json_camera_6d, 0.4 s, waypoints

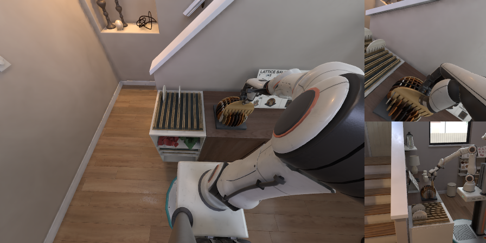R 371 -125 728, 1 49 87, 4 -87 49, 0, tips 22 55 176, 34 76 178, 9 77 178, -15 61 79, -31 59 72. Base. Camera 811, 0 -54 -84
{"arm": {"position": [0.371, -0.125, 0.728], "rotation": [-0.999, -0.034, 0.031, 0.045, -0.869, 0.492], "gripper": 0.000, "thumb": [0.022, 0.055, 0.176], "index": [0.034, 0.076, 0.178], "middle": [0.009, 0.077, 0.178], "ring": [-0.015, 0.061, 0.079], "little": [-0.031, 0.059, 0.072]}, "base": [0.000, 0.000, 0.000]}

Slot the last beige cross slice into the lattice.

{"arm": {"position": [0.370, -0.103, 0.761], "rotation": [-0.999, -0.035, 0.030, 0.045, -0.869, 0.493], "gripper": 0.000, "thumb": [0.024, 0.067, 0.172], "index": [0.032, 0.070, 0.176], "middle": [0.009, 0.070, 0.175], "ring": [-0.015, 0.061, 0.079], "little": [-0.030, 0.059, 0.073]}, "base": [0.000, 0.000, 0.001]}
